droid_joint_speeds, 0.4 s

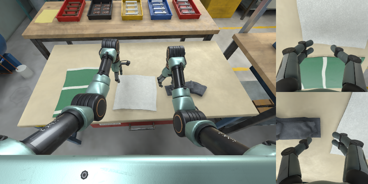R joints 32 -9 74 -10 -105 -99, 580 -174 881, 0 -4 -100, -19 98 -4, 54, tips 0 -36 146, 12 35 147, -12 35 147. L joints 44 -12 54 -6 -98 7, 625 130 882, 0 -4 -100, -100 0 0, 46, tips 0 32 145, 12 -31 147, -12 -31 147. Torso joints 762. Base. Head 0 58. Camera 124 11 1509, 53 -1 -85, 0 -100 1

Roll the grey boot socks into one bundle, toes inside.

[0.01, -0.04, -0.01, -0.05, 0.00, 0.01, 0.57, 0.000, 0.000, 0.000, 0.000, 0.000, 0.000, 0.000, 0.000, 0.000, -0.01, 0.03, 0.01, 0.04, 0.00, -0.02, 0.63, 0.000, 0.000, 0.000, 0.000, 0.000, 0.000, 0.000, 0.000, 0.000, 0.000, 0.000, -0.004, -0.005, 0.00, 0.00]
